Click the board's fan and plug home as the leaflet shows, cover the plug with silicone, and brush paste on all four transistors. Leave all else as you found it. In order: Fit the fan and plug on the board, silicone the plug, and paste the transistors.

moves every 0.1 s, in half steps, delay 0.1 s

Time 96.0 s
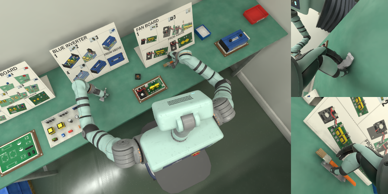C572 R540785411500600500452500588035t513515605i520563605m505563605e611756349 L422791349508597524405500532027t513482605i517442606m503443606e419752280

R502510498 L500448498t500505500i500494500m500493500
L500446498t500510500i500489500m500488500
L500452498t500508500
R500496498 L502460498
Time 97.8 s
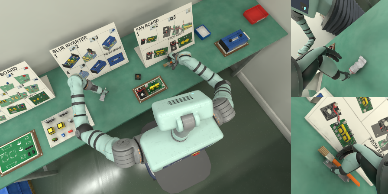C572 R540788411500600500452500588030t513518605i520561605m505561605e611757348 L422777350508597524405500532049t513492605i518430606m503430606e413744280

Rt500505500i500495500m500496500
Rt500504500i500495500m500496500
Rt500504500i500495500m500496500
Rt500504500i500494500m500496500
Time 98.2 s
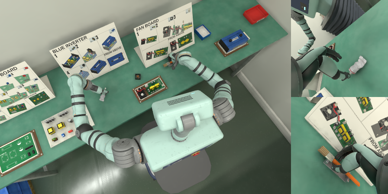C572 R540788411500600500452500588018t513524605i520554605m505555605e611757348 L422777350508597524405500532049t513492605i518430606m503430606e413744280

Rt500504500i500494500m500496500
Rt500505500i500494500m500496500
Rt499505500i500494500m500495500
Rt499500499i500499499m500495500
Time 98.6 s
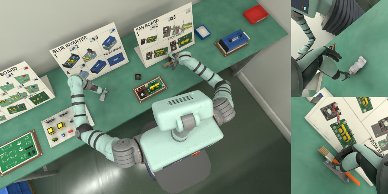C572 R539788411500600500452500588009t513527605i521549606m505550605e611757348 L422777350508597524405500532049t513492605i518430606m503430606e413744280

Rt500499499m500495500
Rt500507498i499495498m500499499
Rt501515496i498492498m500498498
Rt502520494i498490498m499496497
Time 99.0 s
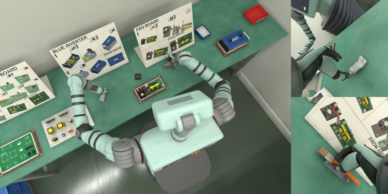C572 R539788411500600500452500588008t513527605i520547605m506549605e611757348 L422777350508597524405500532049t513492605i518430606m503430606e413744280

Rt502519494i498490497m499493497
Ri498489496
hold
hold
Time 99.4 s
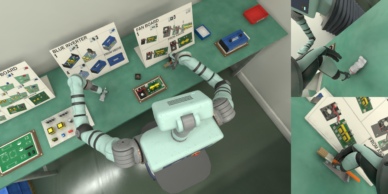C572 R540788411500600500452500588007t512529605i521547606m505549605e611757348 L422777350508597524405500532049t513492605i518430606m503430606e413744280

R502474500 L497492488498490500500
R506450502500500498500 L491486475496478500500
R525446511504500494500 L486482467496470498500
R549452525507500488500t504518494 L486482465494466496500
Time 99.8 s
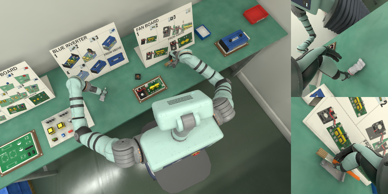C572 R542781413502600501452500588007t512529605i521546606m505549605e613754351 L420775345505597523402501518049t513492605i518430606m503430606e411745273

R566460538509500482500 L486480463494464496500e491506453
R578468545513500481500 L486480465494464498500e493506454
R583470547513502479500 L484482465492464498500e491500453
R585470547513502479500 L484482463492466496500e491496453
